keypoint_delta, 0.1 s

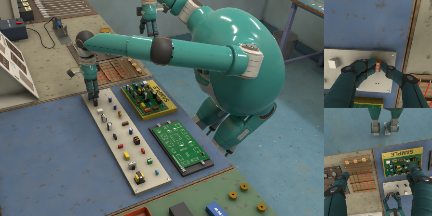R -26 627 1268, 0 100 0, 37 0 -93, 126, tips 0 -75 146, 12 74 147, -12 74 147. L -241 806 1106, 2 100 -3, -45 4 89, 9, tips 0 14 145, 12 -11 147, -12 -13 146. Base. Camera 834, 3 61 79, 100 -5 0

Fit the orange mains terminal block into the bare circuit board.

L501486499504499492496500508t500496499i500502499m500502499 B500500500
